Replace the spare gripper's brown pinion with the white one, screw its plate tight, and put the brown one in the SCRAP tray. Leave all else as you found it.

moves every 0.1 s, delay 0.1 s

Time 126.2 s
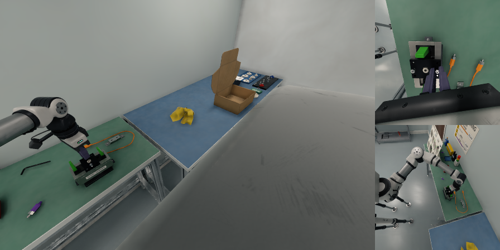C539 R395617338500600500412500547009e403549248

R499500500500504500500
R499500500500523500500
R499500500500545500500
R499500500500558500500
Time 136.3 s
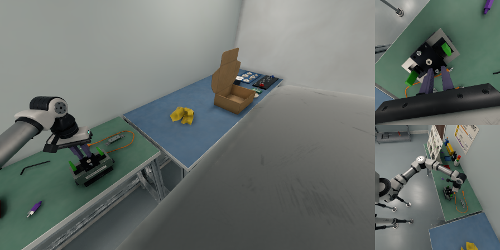C539 R395617338501600500406500466016e397572248

hold
hold
R500501500500477500500e500501499
R500501500500453501500
R500500500500440501500
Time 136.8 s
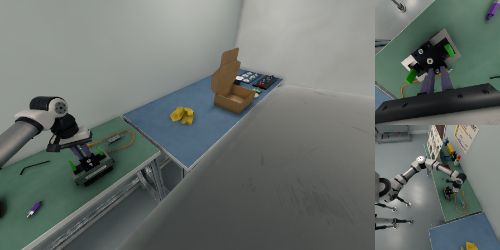C539 R395617338500600500420500440016e397571248

R500499500500439500500
R500499500501439500500e500497499
R499500500500439500500
R500501500500440500500
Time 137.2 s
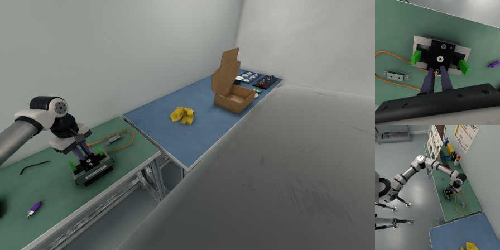C539 R395617338500600500492500400016e397570248

R500500500500440500500
R500500499500440500500
R500500500500439500500
R500500500500439500500
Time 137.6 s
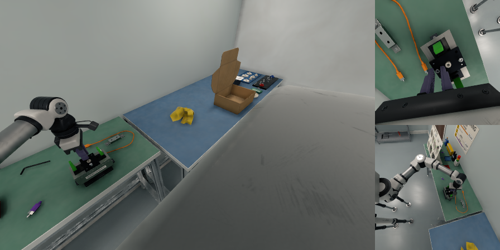C539 R395617338500600500568500427016e398567248

R500500500500439500500
R500500500500440500500e501495499
R500500500500440501500
R500500500500440501500
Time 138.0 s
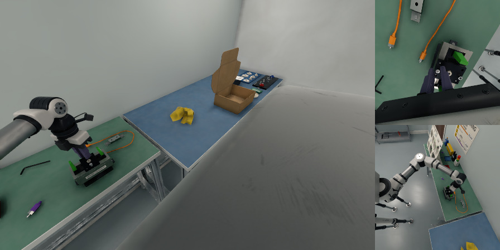C539 R395617338500600500600500491016e398565247

R500500500500439500500
R500500500501439500500
R500500500500439500500
R500500500500440500500e501494500
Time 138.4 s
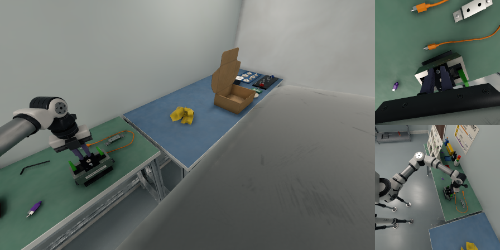C539 R395617338500600500573500568016e399561247

R500500500500440500500
R500500500500439500500
R500500500500439500500
R500500500500439500500
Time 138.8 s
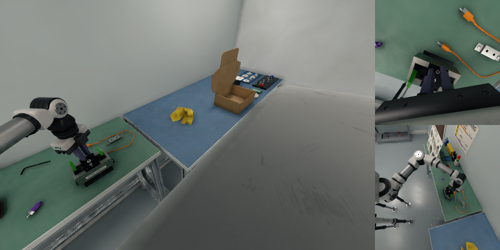C539 R395617338500600500488500599016e400557247

R500500500500440500500
R500500500500440500500
R500500500500443500500
R500500500500462500500
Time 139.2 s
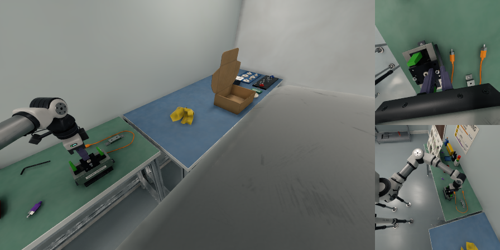C539 R395617338500600500419500559016e402552247

hold
hold
R500500500500500500484
hold
hold
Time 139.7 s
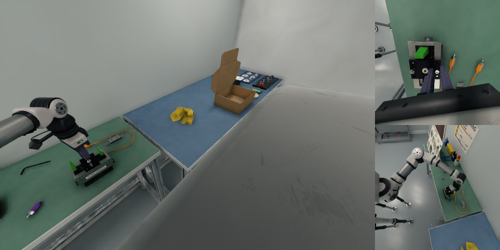C539 R395617338500600500412500547016e402551247

hold
hold
hold
R499500500500504500500
R499500500500523500500
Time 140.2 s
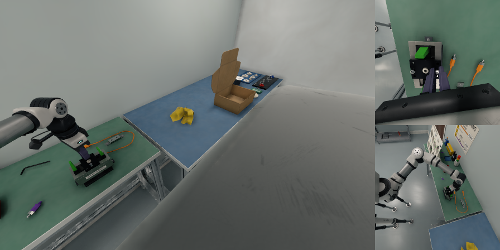C539 R395617338500600500412500548009e402551247

R500500500500545500500
R500500500500558500500
R500500500500560500500
R500500500500560500500
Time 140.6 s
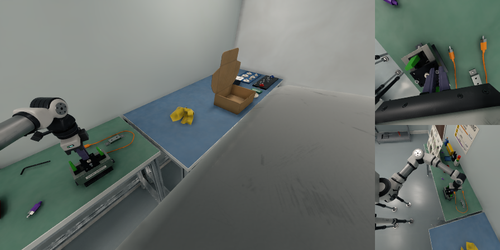C539 R395617338500600500464500593009e400555247

R500500500500561500500
R500500500500561500500
R500500500500561500500
R500500500500560500500e497513500
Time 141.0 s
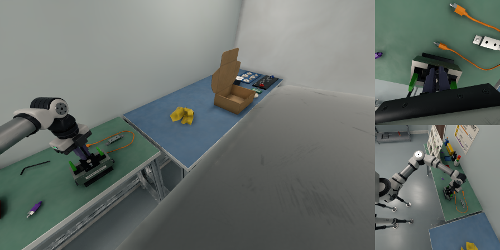C539 R395617338500600500536500593009e399559247

R500500500500561500500
R500500499500561500500
R500500499500561500500
R500500499500560500500
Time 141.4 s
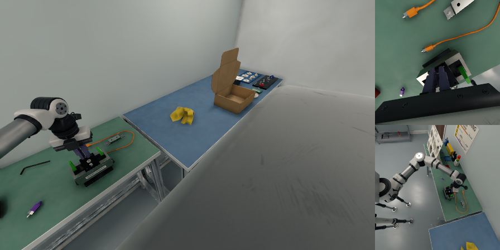C539 R395617338500600500597500526009e398564247

R500500499500560500500
R500500499500560500500
R499500499500561500500
R499500499499561500500
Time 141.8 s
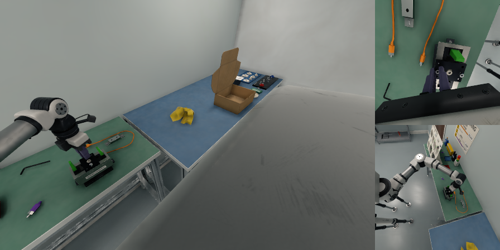C539 R395617338500600501584500446009e398567247

R499500500499561500500
R499500500500560500500
R499500500500560500500
R499500500500560500500
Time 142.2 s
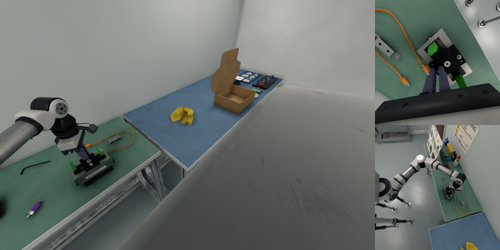C539 R395617338500600500526500403009e397569248

R499500500500561500500
R499500500500561500500
R499500500500561500500
R499500500500560500500
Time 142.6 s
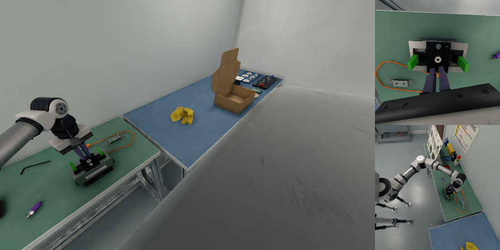C539 R395617338500600500437500422009e397571248

R499500500500557500510
R499500500501537500507
R499500500501516500500
hold
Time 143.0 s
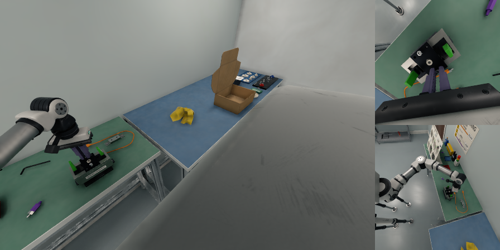C539 R395617338500600500406500465017e397572248

hold
hold
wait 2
R500500501500477500500
R500500501500453500500e500500501
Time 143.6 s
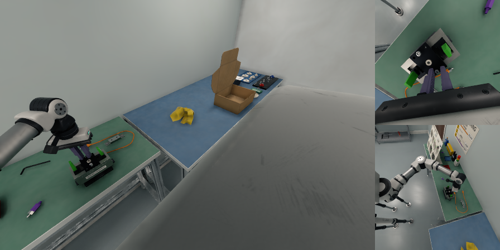C539 R395617338500600500406500465016e397572248

R500499500500440500500
R500500500500439500500
R500500500500439500500
R500500500500439500500
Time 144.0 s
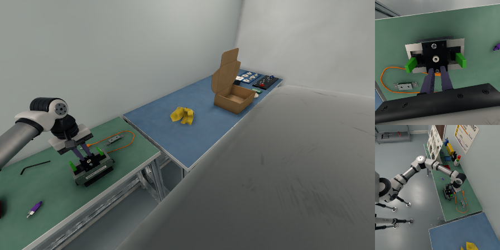C539 R395617338500600500451500413016e397572248

R500499499500440500500
R500499499500440500500
R500500500500440500500
R500500501500439500500
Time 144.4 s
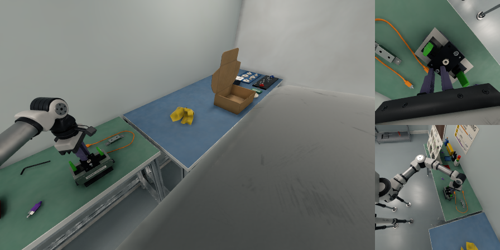C539 R395617338500600500542500409016e397568247

R500500500500439500500
R500500500500439500500
R500500500500440500500e501495499
R500499500501440500500
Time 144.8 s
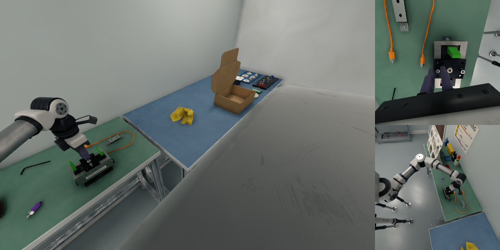C539 R395617338500600500596500471016e398565248

R500499500500439500500
R500500500500439500500
R501500500500440500500
R500500500500440500500
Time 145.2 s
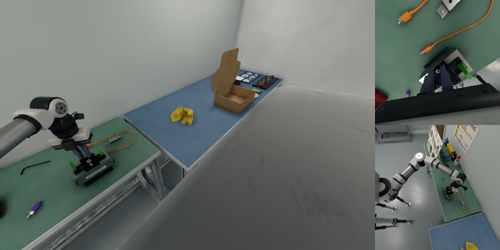C539 R395617338500600500591500542016e398563247

R500499500500439500500e502492499
R500500500500439500500
R500500500500439500500
R500500500500439500500
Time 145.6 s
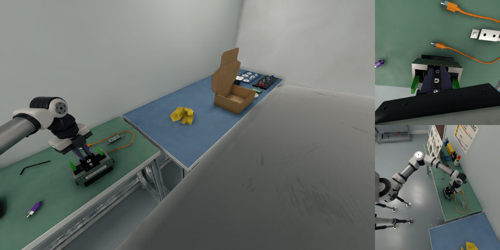C539 R395617338500600500529500596016e399559247

R500500500500439500500
R500500500500440500500
R500500500500440500500e503490501
R500499500500443500500
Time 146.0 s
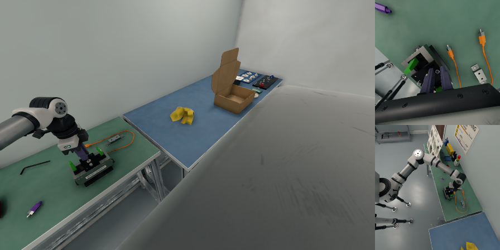C539 R395617338500600500440500580016e401553247

R500500500499462500500
hold
R500500500
R499500499500500500484
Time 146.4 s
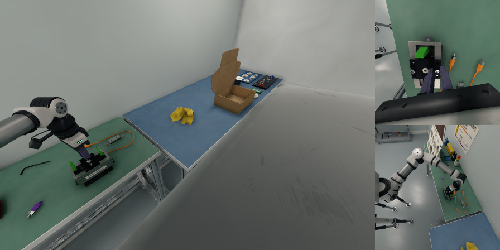C539 R395617338500600500412500547016e402552248

hold
R500500500
hold
hold
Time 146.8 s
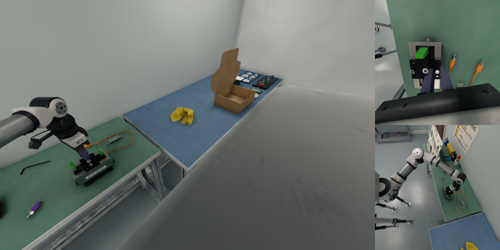C539 R395617338500600500412500547011e402552248

hold
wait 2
R500500501501523500500
R500500501501547500500
R500500501500560500500
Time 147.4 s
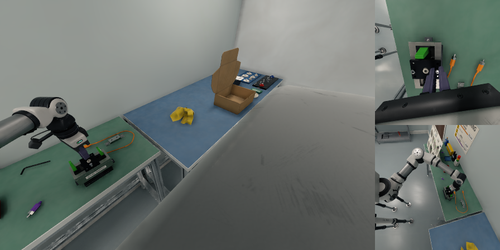C539 R395617338500600500422500563009e401553247

R500500501500561500500
R500500500500561500500
R501500500500561499500
R501500500500560499500
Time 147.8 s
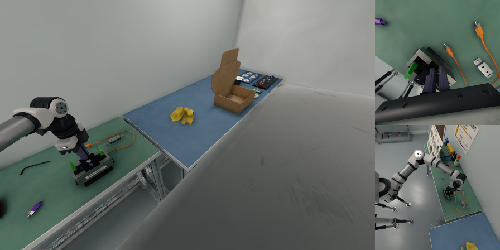C539 R395617338500600500495500600009e400558247

R501500500500560500500
R501500500500561500500
R501500499500561500500
R500500499500561499500
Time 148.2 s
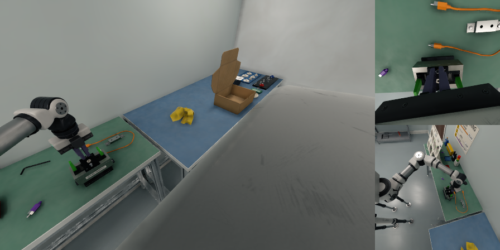C539 R395617338499600500571500571009e399562247

R500500499499560500500
R500500499499560500500
R500500499499561500500e498511501
R500500499500561500500
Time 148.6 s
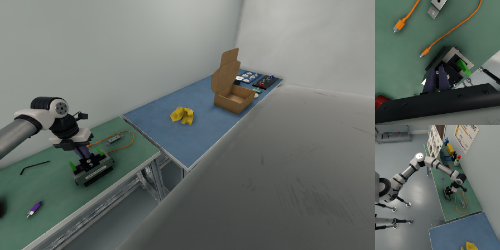C539 R395617338500600500600500495009e398566247

R499500499500561500500
R499500499500560500500
R499500499500560500500
R499500499500560500500
